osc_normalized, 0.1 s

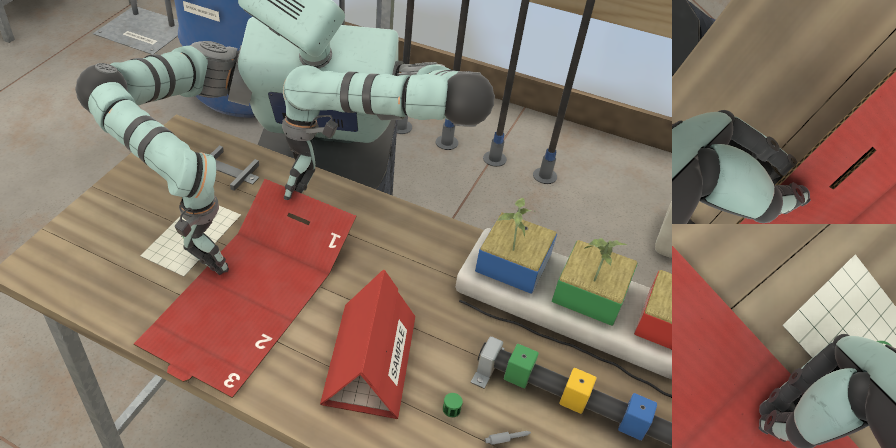R 614 -85 12, 21 60 -77, -26 -72 -64, 0, tips 11 31 104, 18 37 104, 4 35 102. L 456 11 60, 77 -27 -57, 54 -19 82, 1, tips 14 -32 104, 19 -45 106, 3 -46 106. Base. Camera 1457 278 1027, -69 -12 -71, -17 98 0

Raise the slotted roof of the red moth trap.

[0.000, 0.000, 0.000, 0.000, 0.000, 0.000, 1.00, 0.006, -0.003, -0.003, 0.000, 0.000, 0.000, -0.003, 0.008, 0.001, 0.035, -0.009, 0.049, 0.000, 0.000, 0.000, 0.90, 0.000, 0.007, 0.001, 0.001, -0.007, 0.002, -0.003, -0.006, 0.004, 0.000, 0.000, 0.000]
